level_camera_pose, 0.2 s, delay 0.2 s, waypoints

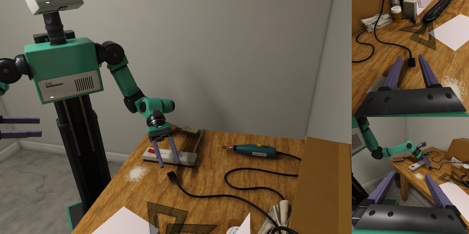R -447 359 679, 83 31 46, 48 3 -88, 80. L -55 531 697, 27 55 -79, -94 0 -33, 44. Camera 602, -3 46 89, 100 6 0
R388590420583531546548503412080 L486633424527555421406500467044

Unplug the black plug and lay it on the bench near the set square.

L484621430528556422406500467044
